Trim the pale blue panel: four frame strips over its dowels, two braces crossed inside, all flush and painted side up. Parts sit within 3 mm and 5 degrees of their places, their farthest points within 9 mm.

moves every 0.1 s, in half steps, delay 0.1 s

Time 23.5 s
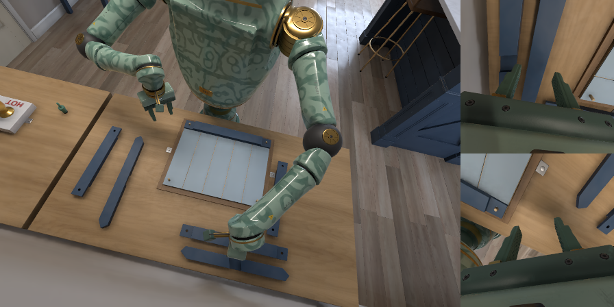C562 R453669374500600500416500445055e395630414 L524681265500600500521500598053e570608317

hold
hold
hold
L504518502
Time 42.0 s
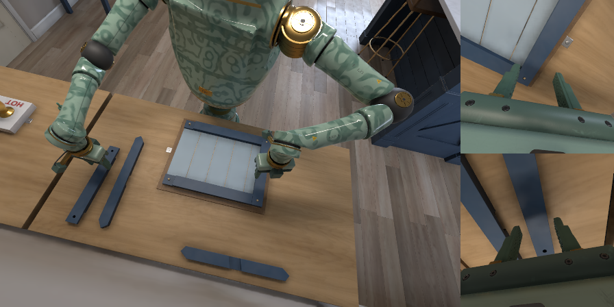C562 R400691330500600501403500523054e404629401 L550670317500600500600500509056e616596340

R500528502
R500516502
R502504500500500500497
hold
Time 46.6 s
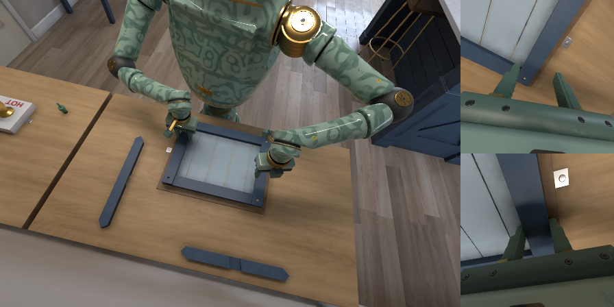C562 R473692365500600499402500520039e416645408 L550669317500600500600500509056e616596340

hold
hold
R498508502500502502500
R498498502498502502500
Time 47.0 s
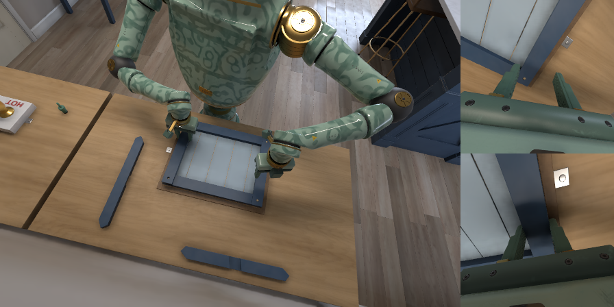C562 R473692365500600500402500520039e416645408 L550670317500600500600500509056e616597340

R498496502
R500496502498500502500
R500500502
R500506502502500500500
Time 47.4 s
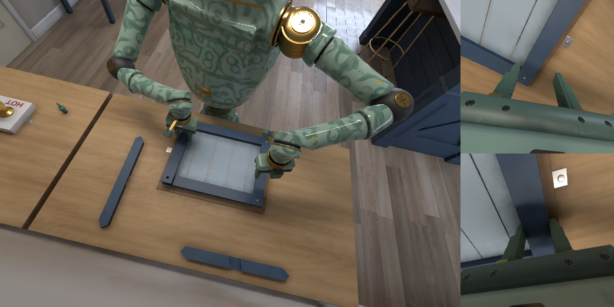C562 R473692365499600499402499521039e416645407 L550670317500600500600500509056e616597340

R500514502e509510507
R500520500502498500500e511514511 L500500502
R500522500
hold
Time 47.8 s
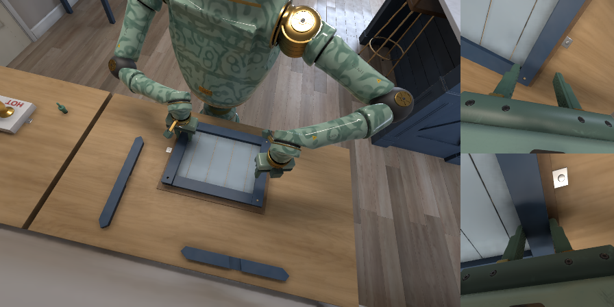C562 R473692365499600500402499521039e416646408 L550669317500600500600500509056e616596340

R500522502
hold
R500520502
R500508502500500500500
R500498504498498500500
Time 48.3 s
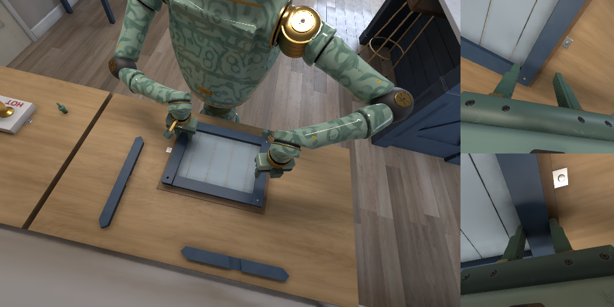C562 R473692365499600500402499521039e417646408 L550670317500600500600500509056e616596340

R500496504
hold
R500500502
R500506502
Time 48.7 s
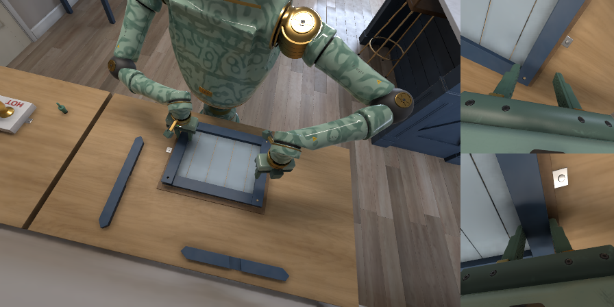C562 R473692365499600499402499521039e416646408 L550670317500600500600500509056e616597340

R500514502502500500500
R500518500
R500516500
hold
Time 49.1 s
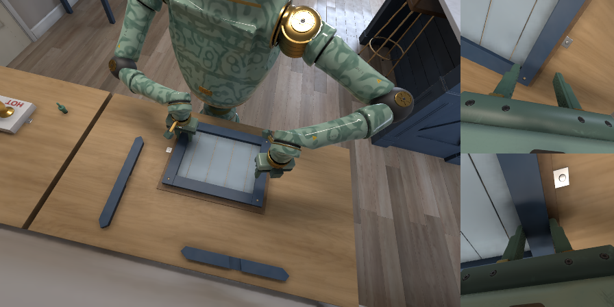C562 R473693365499600500402499520039e417646408 L550669317500600500600500509056e616596340

hold
R500508500 L505502488500490500500
R500502500500500500517 L510504475500478500500
L517508461500464500500
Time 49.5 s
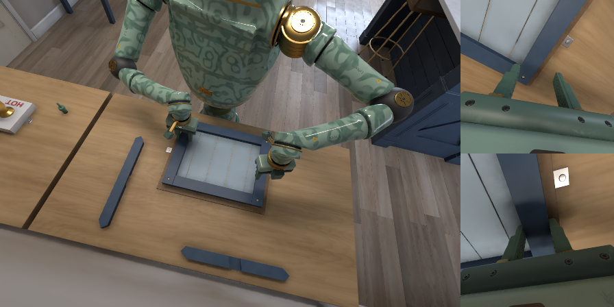C562 R473693365499600500402499520040e417646408 L551670315500600500599500514056e616596340

R500498502 L522510448500454500500
R502482502 L528510442500446500500
R500466500 L527512438500442500500
R496450500 L527512436500442500500
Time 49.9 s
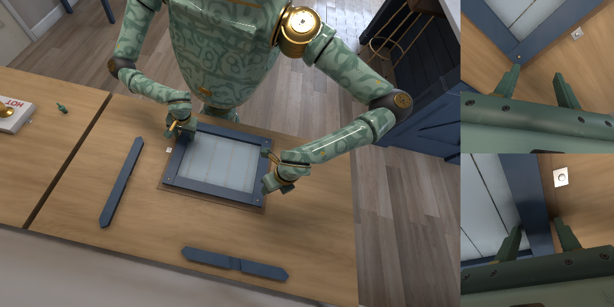C562 R473691365499600500402499520056e416645407 L556672304500600500588500548056e616597339

R488440501 L529512438500442500500
R468446498502502500500 L529512438498442500500e487500487
R446458496502506500500e456470505 L527512438498442500500
R425464496500508500500e448474522 L527512438498444500500
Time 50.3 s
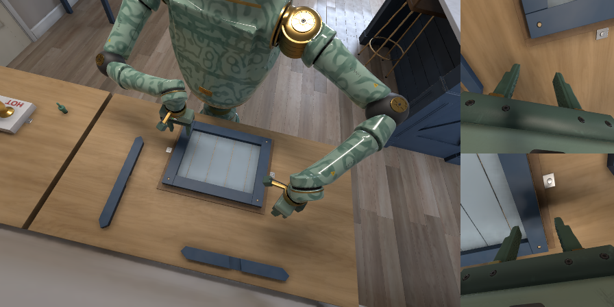C562 R468679364499600501402499521056e411638403 L562675290500600500558500581056e613598337

R409466495500508500500e440472533 L527512438500444500500
R407468495500508500500e443470537 L527510438500442500500
R417470494500508500500e452472534 L529512438498442500500
R438478497500506500500 L527512440498444500500
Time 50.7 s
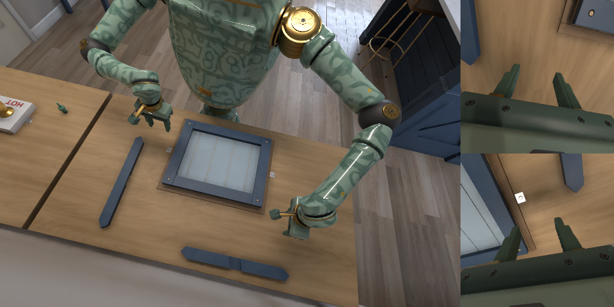C562 R450672363500600500404500527056e399632409 L568678276500600501518499598056e608600333

R460486497500504500500 L526510444498450500500
R480492500 L519508454498460500500
L514506469500474498500
L507502485500486498500
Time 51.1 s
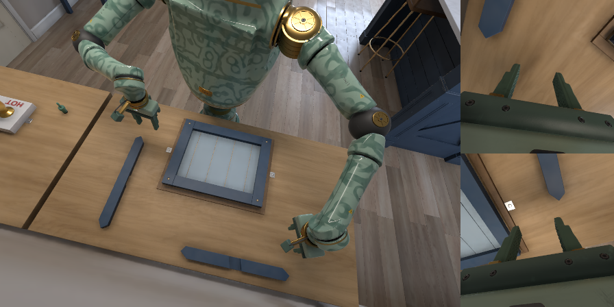C562 R442669363500600500405500530056e393628414 L573680265499600500484500599056e602602328

hold
R500500500
hold
B500500499
B498504491
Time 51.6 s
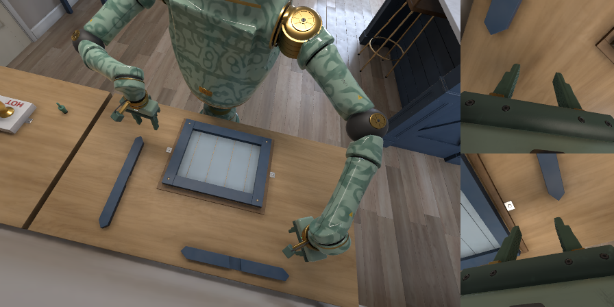C562 R442669363500600500405500530056e393628414 L574681264500600500480500598056e600603327

B495511476
B491520460
B488526447
B487531438
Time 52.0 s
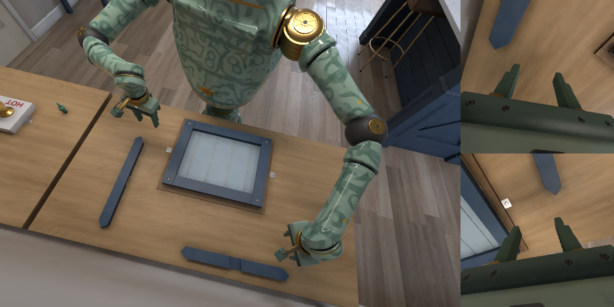C562 R442669366500600500406500534056e397628421 L569681261500600500485500599056e598603321

B486533433
B486533432
B487531436
B489527445
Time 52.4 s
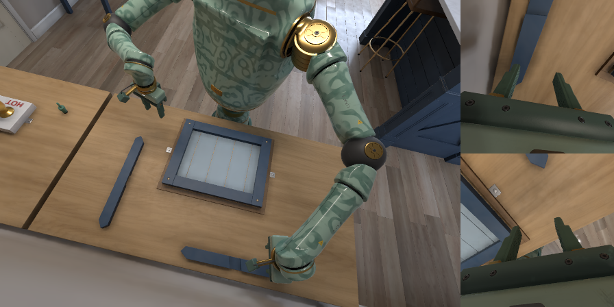C562 R447669380500600500416500554056e413628442 L548681250500600500507500600056e590603304

B491520458
B494513473
hold
hold
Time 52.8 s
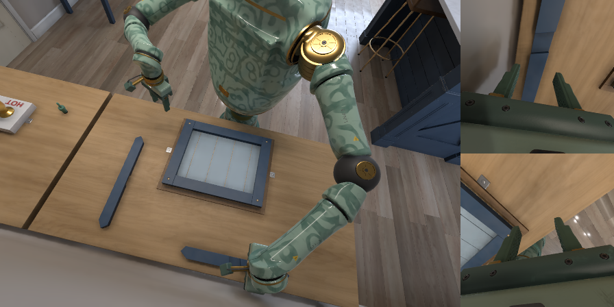C562 R451669387500600500423500564056e425628453 L534681246500600500520500598056e583603294

L500502502 B500500500
L502518502
L508536501500498500500
L508552501
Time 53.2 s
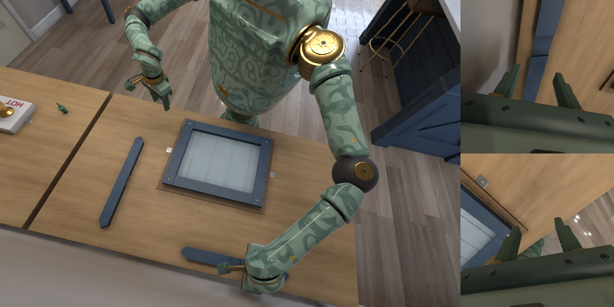C562 R451669388500600500424500565056e426628454 L534681246500600500520500598056e582604294

L506558502500498498492
L504554502
L502542502500500500500
L502524500
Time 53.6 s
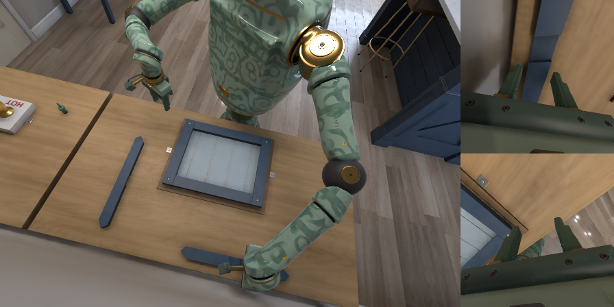C562 R451669388500600500424500565056e426628454 L535693246501600500519499598048e579609294

hold
hold
L500498502500500500476
hold
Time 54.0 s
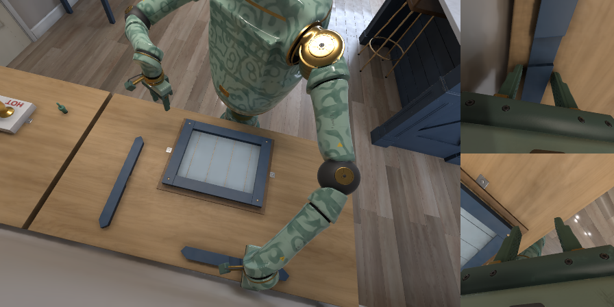C562 R451669388500600500424500565056e426628454 L536697246501600500519499598048e578611295

L500498500
hold
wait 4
L500496502
hold
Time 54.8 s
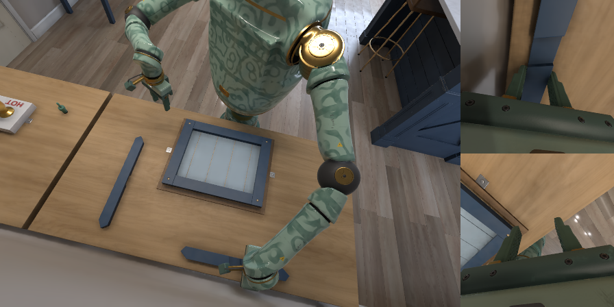C562 R451669388500600500424500565056e426628454 L535697246501600501519499598035e578611295

hold
hold
L500478500
L500454502
L500434506498500500500
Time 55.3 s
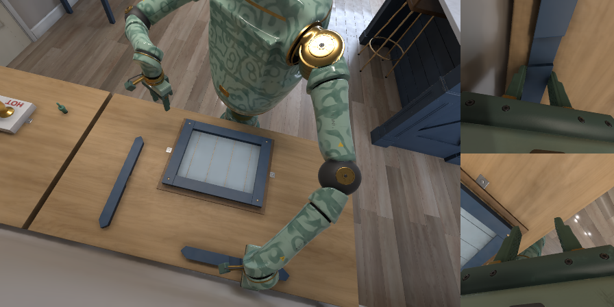C562 R451669388500600500424500565056e426628454 L535695246501600500519499598035e579610295

L499426516498498500500
L495442542500492500500
L489466569502488500500
L485486595502482500500
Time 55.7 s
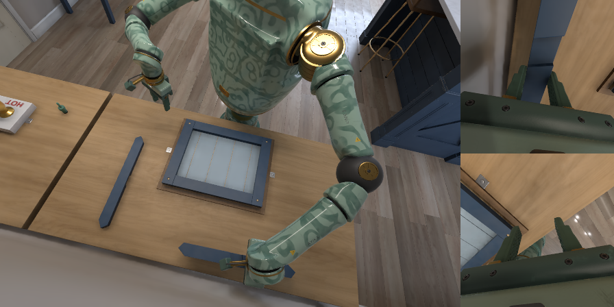C562 R451669388500600500424500565056e426628454 L535682250501600499516501599035e587603294

L483496616502478500500
L482500626502478502500
L480500626502478502500e514488503
L480502628502478500500e502496500
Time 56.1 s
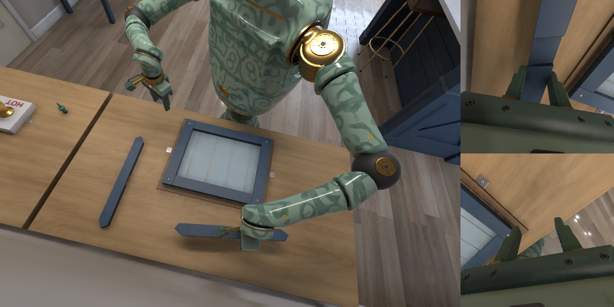C562 R451669388500600500424500565056e426628454 L531680273501600499502501600035e594600296

L480500626502478500500
L482500626502478500500
L482500628502478500500
L480500628502478502500
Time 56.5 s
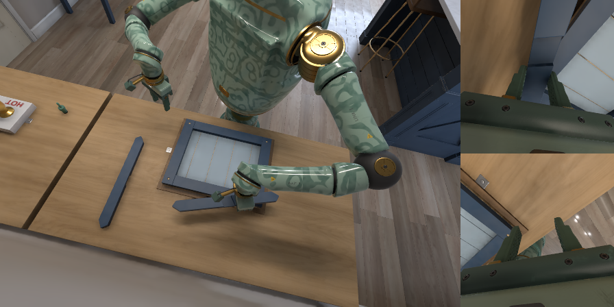C562 R451669388500600500424500565056e426628454 L527680300502600499485502599035e594601296

L480500626502478502500
L481500624502478500500
L483500618502478500500
L486504599502482500500
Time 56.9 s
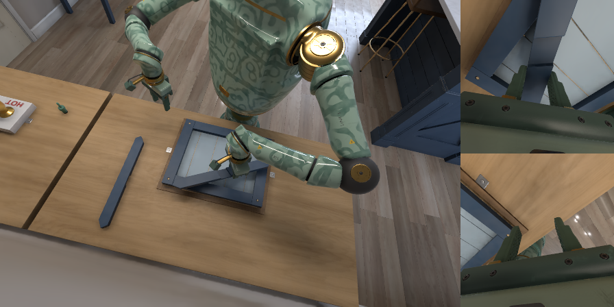C562 R451669388500600500424500565056e426628454 L523680327502600499468501595035e583607294

L488510575502486500500
L494524547
L498532520500496502500
L500522506
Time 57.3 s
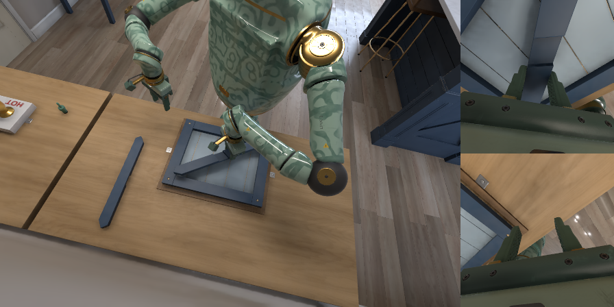C562 R451669388500600500424500565056e426628454 L520683344502600500459501591035e571614295

hold
hold
L500498500
L500500500
L502504500
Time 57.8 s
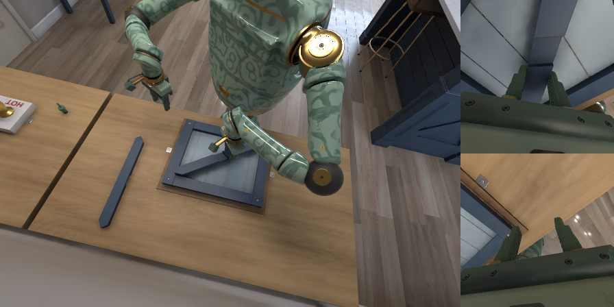C562 R451669388500600500424500565056e426628454 L520686344501600500458501591035e571616296

L504508500500502502500
L504510500
L504512502
L502516502
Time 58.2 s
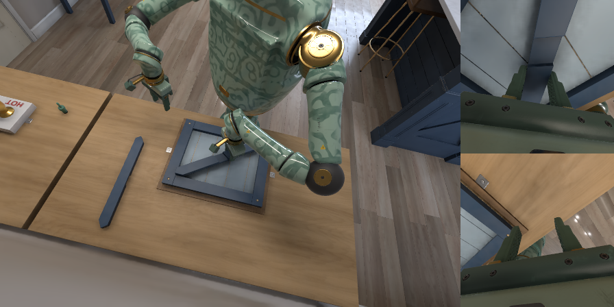C562 R451669388500600500424500565056e426628454 L521688344501600500459500591035e572617297

L500518500
L500516500
L500514500500500500500
L500510500
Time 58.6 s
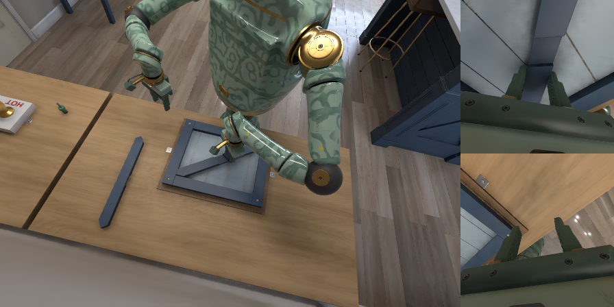C562 R451669388500600500424500565056e426628454 L521692344501600500459500591035e572619297

hold
hold
R482504505 L502504500500500500517
R459508511 L502500500
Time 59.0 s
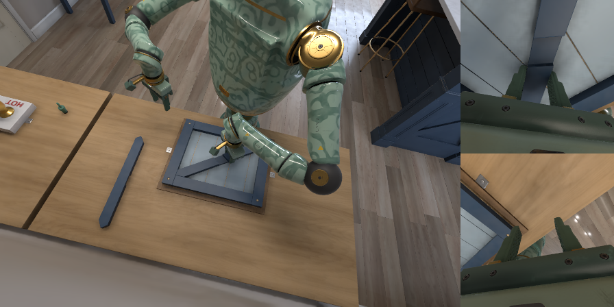C562 R451669388500600500424500565056e426628454 L521693344501600500459500591036e572619298

R429512519 L500484502
R408516527 L500462500
R394520530e506508548 L502444494
R388522531e507510540 L505434484
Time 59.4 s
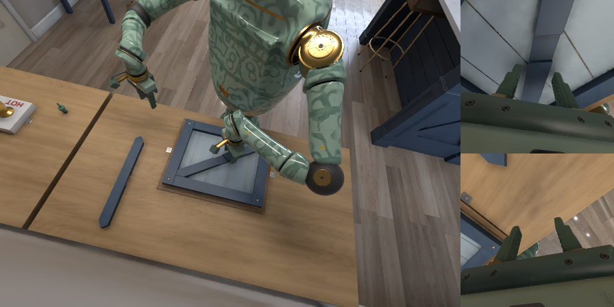C562 R434673392500600500424500565056e425629461 L521688344501600500459500591052e572618297

R386522533e504504532 L511440459
R386520533e504500522 L519450434
R390520531 L522456416
R400520528 L523460414
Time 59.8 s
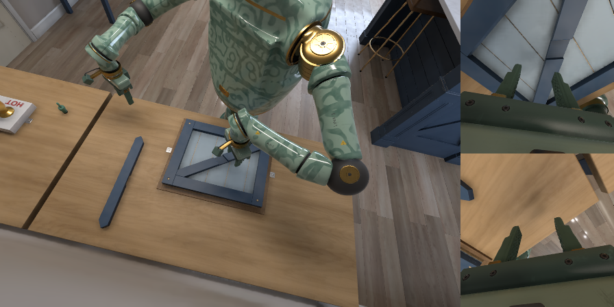C562 R409678399501600500424500565056e426630468 L524675333501600500459500591052e580607294

R421514522 L519470432
R445508514 L513478455498500500500
R472504506 L506490475
hold
